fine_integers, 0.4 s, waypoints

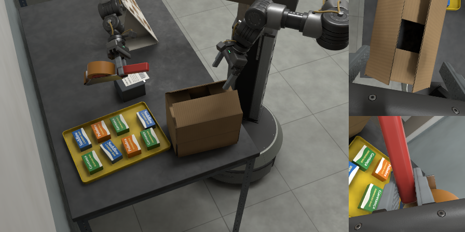R 542 -387 264, 76 51 -41, 55 -16 82, 22. L 484 -10 328, 25 -35 -91, -81 -58 0, 110. Base. Camera 1554 243 1397, -59 -25 -77, -36 93 -2
54172,-38654,26362,15913,18321,15143,2193,48386,-990,32782,25684,-13147,5696,10965,0,0,0

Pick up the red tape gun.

62271,-29093,32362,19823,12788,21538,11,48304,-1061,32757,25648,-13254,5674,10965,8,0,-7
